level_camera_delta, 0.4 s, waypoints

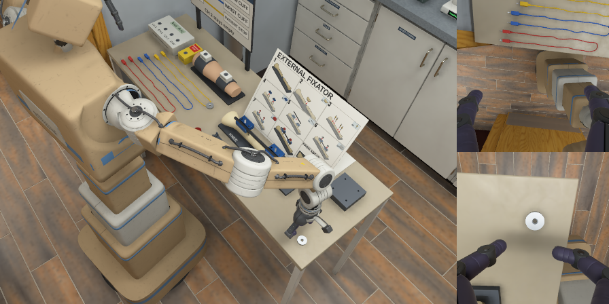R 224 1157 519, -1 100 0, -79 -1 -61, 55, tips 0 -41 142, 0 30 131. L -433 888 1212, 0 100 0, 73 0 -69, 126, tips 0 75 146, 0 -74 147. Base. Camera 1215, 0 82 57, 100 0 0

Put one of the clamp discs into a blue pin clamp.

R510514480500500499484t500508495i500495498 L500500500500500500500 B500500500
